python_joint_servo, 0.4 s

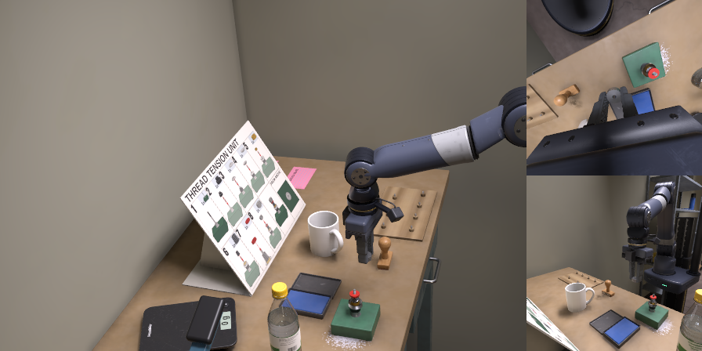R joints -19 37 67 0 76 -163, 545 171 140, 0 0 -100, -4 100 0, 24. Torso joints 512. Camera 19 1376 1103, 47 -73 -49, -87 -49 -10
arm.servo_j([-0.340, 0.648, 1.168, -0.003, 1.329, -2.838])
arm.gripper.move(0.024)
torso.move(0.512)

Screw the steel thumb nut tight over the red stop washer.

arm.servo_j([-0.476, 0.723, 1.067, 0.005, 1.356, -2.959])
arm.gripper.move(0.016)
